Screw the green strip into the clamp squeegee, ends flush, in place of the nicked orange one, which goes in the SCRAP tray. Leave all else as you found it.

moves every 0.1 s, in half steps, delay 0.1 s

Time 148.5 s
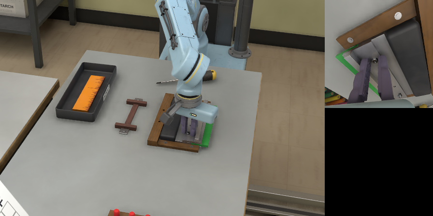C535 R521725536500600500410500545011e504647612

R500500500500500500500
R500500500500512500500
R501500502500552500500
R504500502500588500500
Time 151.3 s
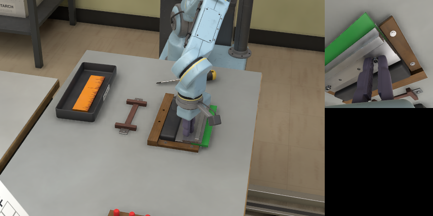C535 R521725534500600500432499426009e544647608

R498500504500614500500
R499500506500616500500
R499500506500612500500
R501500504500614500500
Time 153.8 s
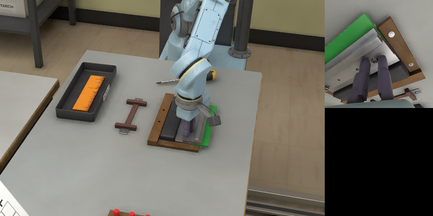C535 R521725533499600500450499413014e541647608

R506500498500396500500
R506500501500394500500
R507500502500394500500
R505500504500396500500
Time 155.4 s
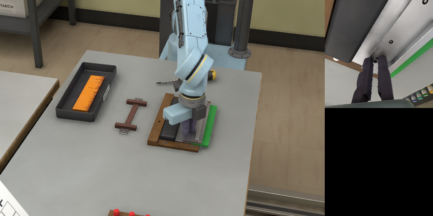C535 R523725536501600500583500556010e520643612

R500500500500510500500
R499500498500546500500
R499500496500584500500
R501500494500602500500
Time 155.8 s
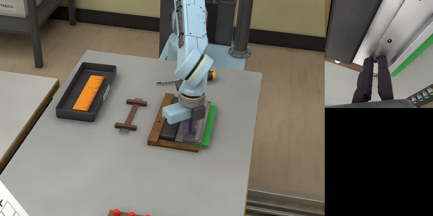C535 R523725535501600500590500543009e521643612

R501500494500604500500
R499500496500604500500
R499500496500606500500
R498500497500606500500
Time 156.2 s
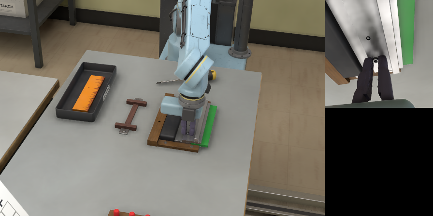C535 R523725534500600499594500466009e527643611

R498500497500606500500
R496500498500604500500
R497500500502604499500
R497500500502604499500
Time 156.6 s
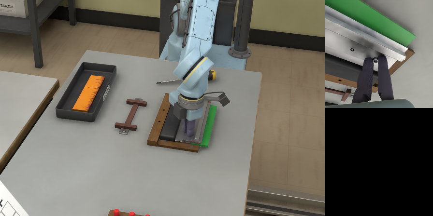C535 R522725534500600499540499408009e534644610

R496500501500604500500
R496500501500604500500
R496500501500606500500
R497500502500606500500
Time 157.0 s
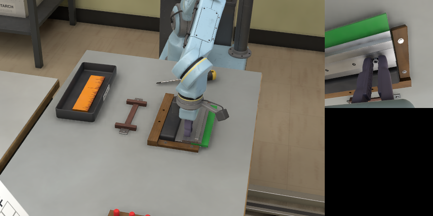C535 R521725534500600500455500411010e542647608

R498500504500608500500
R498500504500606500500
R498500504500606500500
R498502504500604500500
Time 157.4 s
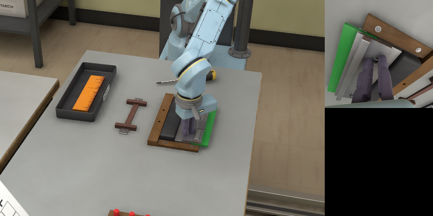C535 R520724534500600500407500463010e547649608

R499502506500606500500
R501502504500606500500
R502502503500596500505
R501502502501562502500
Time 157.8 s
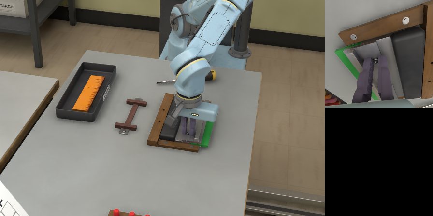C535 R520724535500600500413500549010e556655606

hold
R500502500498502501500
hold
R498500501
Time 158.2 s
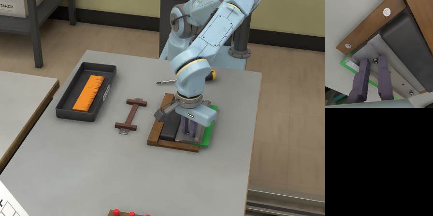C535 R520725536499600500423499563015e558656606

R497500502
hold
R498500501
hold
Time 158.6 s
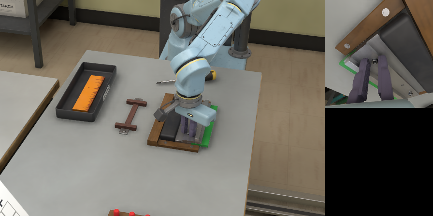C535 R520725536499600500423500563015e558655606

hold
R500478500
R501460502502494499500
R500462507500462500500
R501478512500428500500
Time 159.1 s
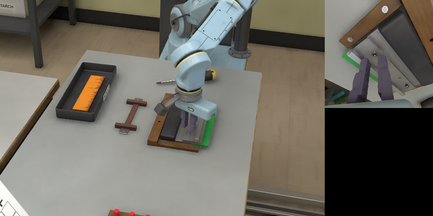C535 R520719536499600500419499559015e557653607

R505488516500406500500
R505496516500396500500
R503500518500392500500
R505500516500394500500
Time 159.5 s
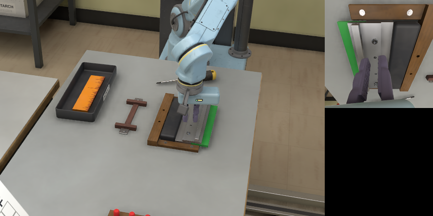C535 R521717540499600500400499491015e552645612

R505500516501392502500
R505500516501394502500
R503500518502392499500
R503498518502392499500
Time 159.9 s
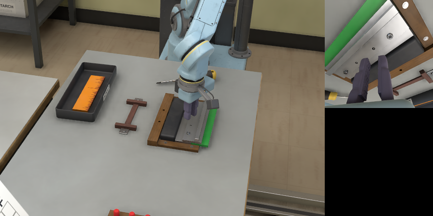C535 R522717543499600500439499421015e545639617

R503500518500390500500
R506500518500390500500
R505498516500394500500
R503500518500394500500
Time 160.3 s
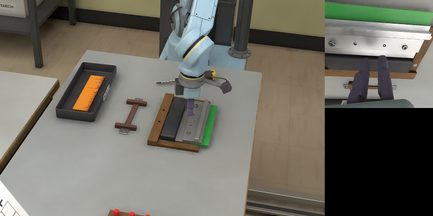C535 R523717547500600499517499401015e538634621

R504500519500392500500
R506500518501394502500
R505500516501392502500
R503500518500392500500
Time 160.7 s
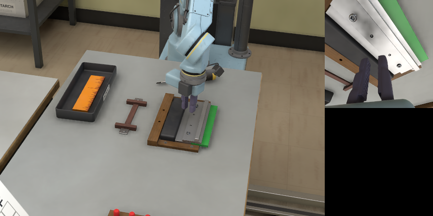C535 R524717551500600499583500445015e531631625

R503500518500392500500
R504500519500390500500
R506500518500390500500
R503500518500392500500
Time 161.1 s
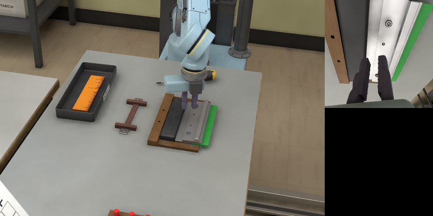C535 R525717556501600500595500533015e524628629

R503500518500390500500
R503500518500394500500
R506500518500392500500
R506500518500390500500
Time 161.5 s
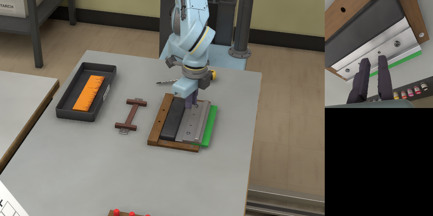C535 R526717559501600500549500587015e520627631

R503500518500392500500
R503500518500392500500
R503500518500392500500
R504500519500392500500
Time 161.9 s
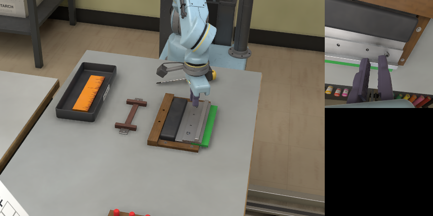C535 R527717564501600500460500592015e513626634

R503502518500396500500
R503508515500402500500
R503520510500432500500
R502526506502466499500
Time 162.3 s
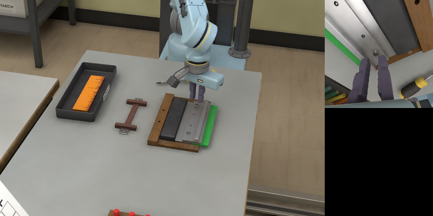C535 R527718567500600500413500549015e509626635

R501520502502486499500
hold
hold
hold
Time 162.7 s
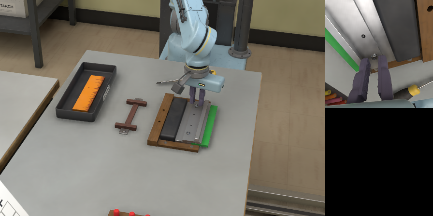C535 R528722567501600500408501540015e508627634

R500508500
R500516500
R502512499
R504504499498500501494
hold
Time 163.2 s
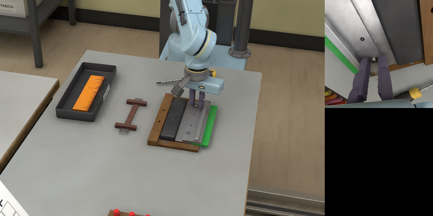C535 R528724567501600501409501541015e507628633

R502500499
hold
R500500500500508500500
R501500502500546500500
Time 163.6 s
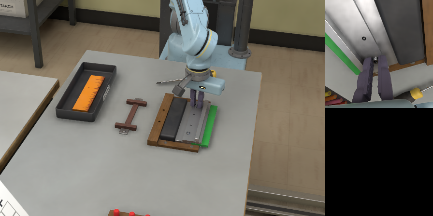C535 R528724567500600500409500540010e508628633

R502502503502586499500
R504502502500606500500
R504502502500610500500
R503502500500608500500
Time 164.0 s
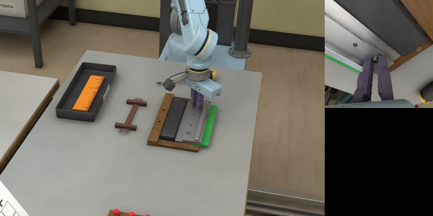C535 R529724567501600500443500582009e512626633

R503502500500608500500
R504502499500610500500
R504502499500610500500
R503502498500608500500
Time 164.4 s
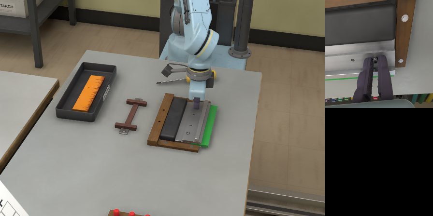C535 R529724567501600500521500598010e519625634

R503502498501608502500
R502502496503610500500
R502500496500612500500
R500502497500614500500
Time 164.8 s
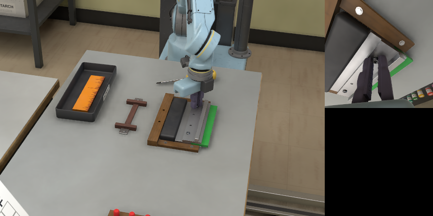C535 R530724567501600500591499540010e527625633

R500502497500612500500
R499502496500614500500
R498502497500616500500
R498502497502614499500
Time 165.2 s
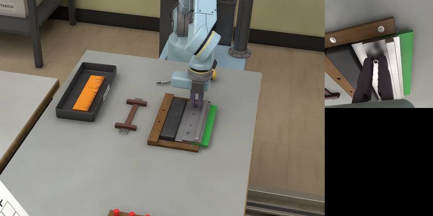C535 R530724566500600499594500467010e531625633

R498502497502616499500
R496502498500614500500
R496500498500614500500
R496502498500614500500
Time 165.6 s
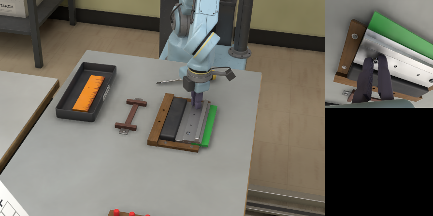C535 R529724565500600499536500407010e538626632

R494502499500614500500
R496502501500616500500
R496502501500616500500
R497502502500614500500
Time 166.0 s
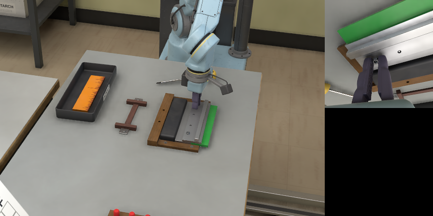C535 R528724565499600500452500412010e545628631

R495502504500616500500
R498502504498614501500
R498502504498614501500
R501502504500614500500
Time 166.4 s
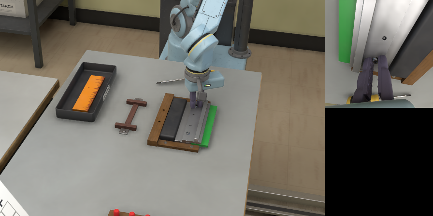C535 R527724566499600500402499480010e554630631

R501502504500612500500
R500500503500586500505
R500500503500544500500
hold
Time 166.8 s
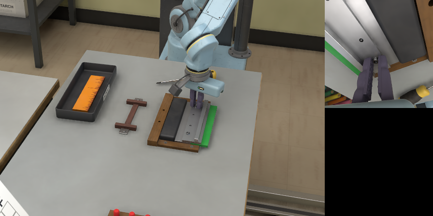C535 R527724567499600500419499558014e564635629

hold
R500502500e507504500
R498502501e512508499
R497500502e509506499
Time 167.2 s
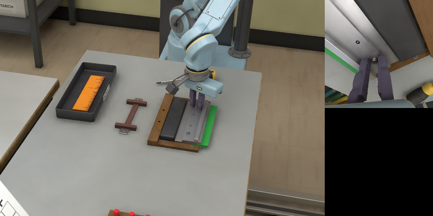C535 R527724567499600500420499560015e565636629

hold
hold
hold
R500500497500452500500
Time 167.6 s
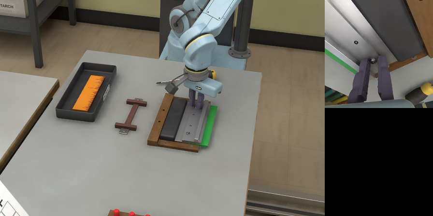C535 R527724567499600500419499559015e566636629

R500500493500404500500
R499500491500388500500
R501500492500386500500
R502498493499386498500
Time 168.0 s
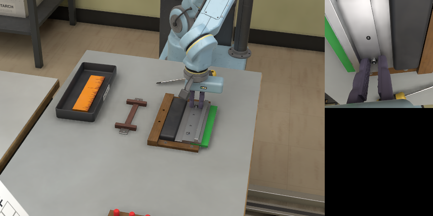C535 R527724566499600500400499506015e559633630

R502498493499384498500
R504500495500384500500
R506500495500386500500
R506500495500386500500
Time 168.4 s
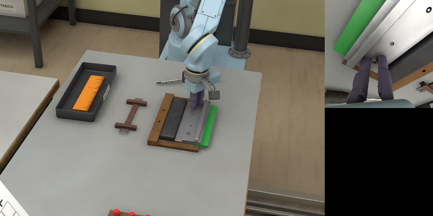C535 R527724565499600500431499428015e549629631

R506500498500386500500
R507500500500388500500
R507500502500384500500
R507500502500384500500
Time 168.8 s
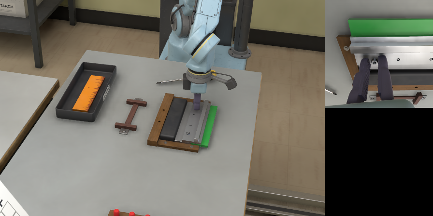C535 R529724564500600499509499400015e541627632

R505500504500388500500
R504500505500388500500
R504500505500384500500
R502500506500384500500
